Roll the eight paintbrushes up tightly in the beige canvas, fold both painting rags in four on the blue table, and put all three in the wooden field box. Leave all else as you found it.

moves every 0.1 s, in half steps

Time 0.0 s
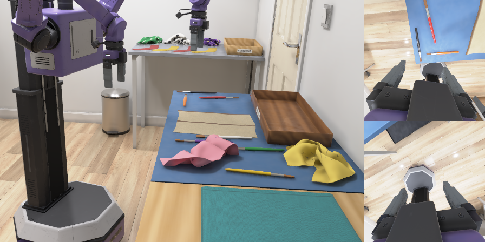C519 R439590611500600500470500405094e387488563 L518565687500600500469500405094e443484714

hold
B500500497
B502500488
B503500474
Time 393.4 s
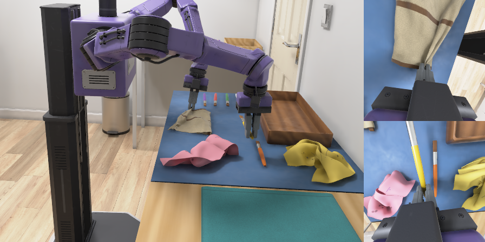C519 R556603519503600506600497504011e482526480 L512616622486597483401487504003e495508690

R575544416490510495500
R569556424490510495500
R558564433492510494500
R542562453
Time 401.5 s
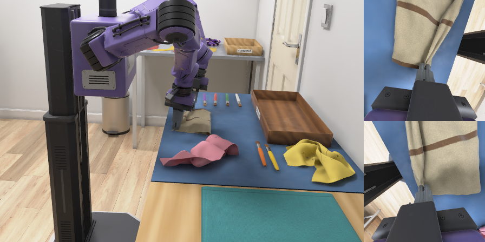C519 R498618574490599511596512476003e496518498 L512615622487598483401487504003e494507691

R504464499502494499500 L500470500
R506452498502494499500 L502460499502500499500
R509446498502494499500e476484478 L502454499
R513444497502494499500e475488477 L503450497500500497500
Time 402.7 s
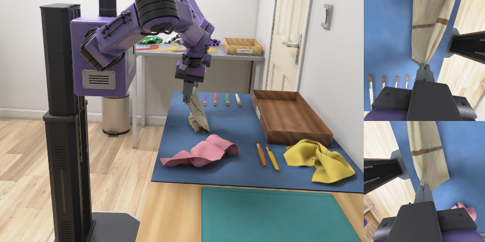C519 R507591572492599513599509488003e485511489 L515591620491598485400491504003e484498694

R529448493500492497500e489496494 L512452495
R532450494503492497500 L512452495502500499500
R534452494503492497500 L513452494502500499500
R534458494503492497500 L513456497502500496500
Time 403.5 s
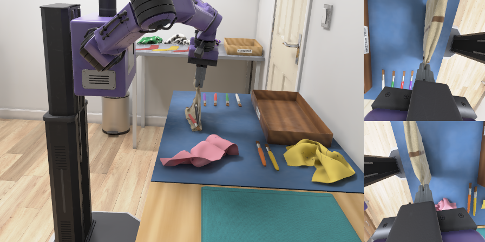C519 R517578570493599514600507496003e482509489 L519578619493599486400494504003e480494693

hold
L500498500
hold
hold
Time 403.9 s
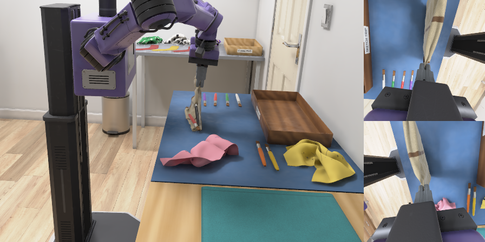C519 R517578570493599514600507496003e483509489 L519578619493599486400494504003e480494693

hold
hold
hold
hold
R507500499 L507500499
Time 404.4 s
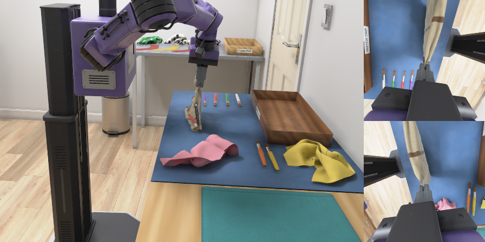C519 R517578570493599514600507496003e483509489 L519578619493599486400494504003e480494693

R517500498499498498500 L516502500
R534504497 L533504498502500499500
R551508498 L546508497
R567514498499500498500 L561514497503500497500
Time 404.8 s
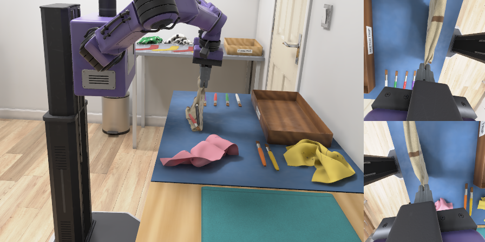C519 R521578570494599514600507497003e484509490 L523578619493599486400494504003e482494691

R575520495497500497500e535514522 L571520496e540522476
R578526495 L574526497502500496500
R578530495499500496500 L574532497
R577536497499500496500 L571536496502500496500
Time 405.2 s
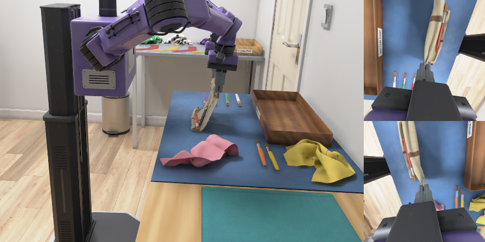C519 R534582570494599512600506497003e490512495 L535582619495599487400495504003e489498687

R574540497 L568542496502500496500
R571546496499500496500 L565546496502500496500
R570550498499500496500e536532527 L563552496502500496500
R567554498498500494500e536536527 L558554497502500496500
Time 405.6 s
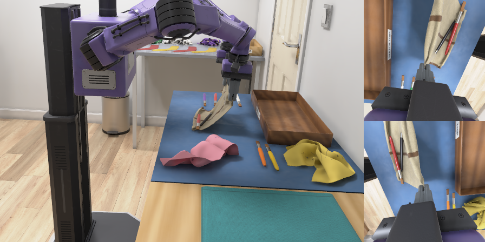C519 R547589569496599512600505497003e497516500 L547590618496599489400496504003e496504682

R561558497 L553558497502500496500
R557562495498500494500 L550562496502500496500
R553566497 L546566497502500496500
R548570498497500497500 L540568497502500496500e530548479
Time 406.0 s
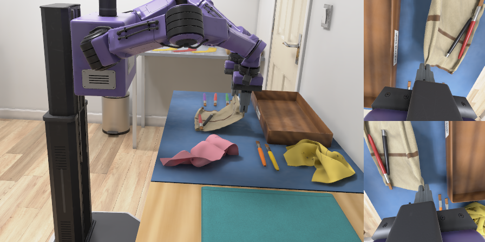C519 R557600569498599510600503497003e502522504 L555600618497599490400498505003e502510677

R544572499497500497500 L536570498502500496500
R534570500499500496500 L528568499
R526562499499500496500 L521562500502500496500
R516548500499500496500 L513546499
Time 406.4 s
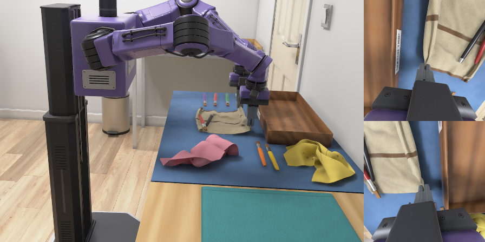C519 R563611569499600509600501497003e506528509 L561612618499600491400499505003e506518673

R509534498 L506530498
L503516500
hold
hold
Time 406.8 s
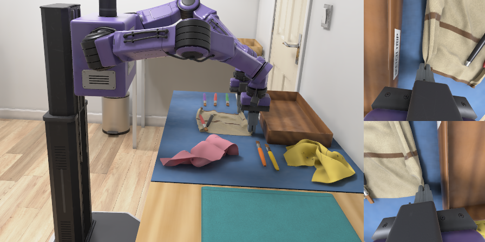C519 R564616568500600509600500497003e507530510 L562616617500600491400500505003e507520672

hold
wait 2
R501500502500500500510 L500498500500500500510
R501500502500500500507 L500498500500500500507
hold
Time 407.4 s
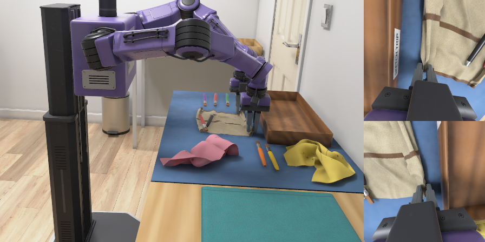C519 R564616569500600509600500497013e507530510 L562616617500600491400500505012e507520672

L500500500500500500497
hold
L499500498500500500503
R499500498500500500510 L499500498500500500513
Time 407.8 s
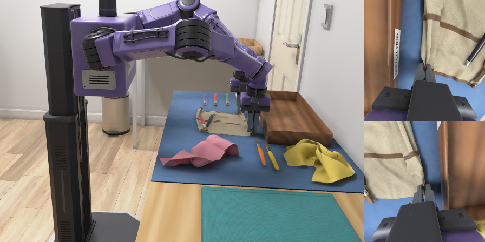C519 R564616569500600509600500497010e507530510 L562616617500600491400500505010e507520672

hold
hold
hold
R500492503500502500500 L500494500499500498500
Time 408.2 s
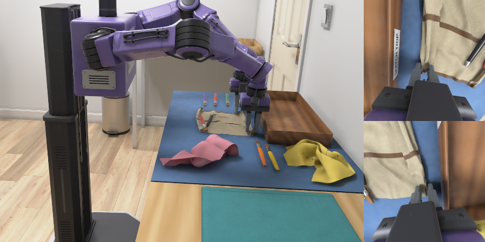C519 R564616568500600509600500497020e507530510 L561616617500600491400500505020e507520672

R497480505e496498493 L500486500
R486464515503504500500e493484492 L494472502496502498505
R467452529503508500500e488472489 L483458504494506500500
R447450543506510500500 L466452506492508499505
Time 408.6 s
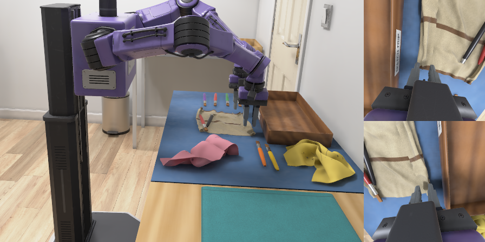C519 R562611570500600510600500494020e506528509 L561612618501599489400501506025e506518674

R432456556504510502500 L450458509490508501500
R425470563504508502500 L438472511489508499503
R420482564504508502500 L431486512490508501500e469478556
R419494565504506502500 L430498514490508501504e471486555
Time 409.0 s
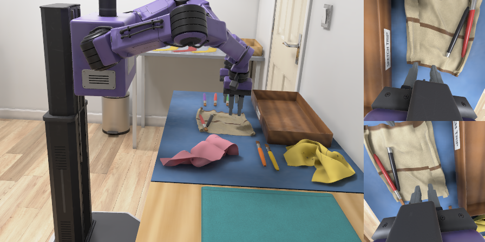C519 R550605580501599512599501489020e504521509 L551606619501599483401503510033e501512683

R419502565504508502500 L431506512490508501500e474492549
R420510564504508502500 L433516511490508501505e478498545
R421518561505508503500 L437526510490508501500e483504541
R433524553507508502500 L447532509492508499503e488512535
